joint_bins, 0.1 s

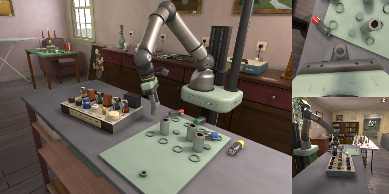R joints 42 39 49 108 -15 54 74, 495 17 90, -14 27 -95, 88 47 0, 38. Torso joints 476. Base. Camera 1120 555 460, -67 -65 -37, -70 71 2

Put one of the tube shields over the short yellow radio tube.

133 121 129 121 133 137 131 65 128 128 128 128
